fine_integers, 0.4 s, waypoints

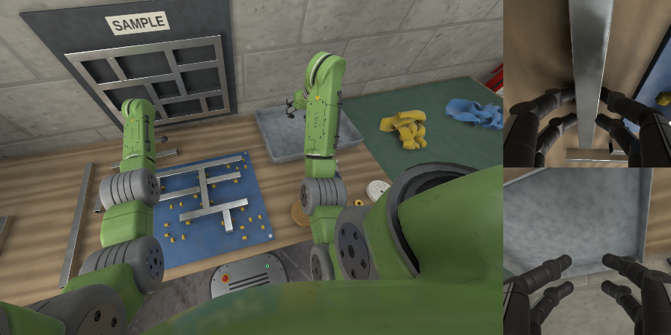R 584 -335 178, 44 -13 -89, 27 96 0, 35, tips 18 -25 146, 18 26 146, -18 25 146, -18 -25 146. L 645 318 14, -2 39 -92, -100 -5 0, 21, tips 18 18 147, 18 -19 146, -18 -18 147, -18 18 146. Base. Camera 100 -18 666, 50 -13 -85, -25 -97 0
58437,-33495,17782,3704,26474,-903,3464,1828,-2504,14623,1842,2560,14612,-1842,2517,14630,-1842,-2523,14605,64536,31775,1439,-20513,19559,4192,2107,1808,1837,14669,1842,-1870,14630,-1842,-1846,14664,-1842,1825,14642,0,0,0

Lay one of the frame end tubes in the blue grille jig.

58497,-33458,17768,3702,26474,-909,3423,1828,-2511,14621,1842,2486,14599,-1842,2557,14619,-1842,-2532,14599,64526,31752,2564,-20515,19561,4212,457,1808,121,13880,1842,416,13562,-1842,733,13492,-1842,-565,13481,17,19,-1
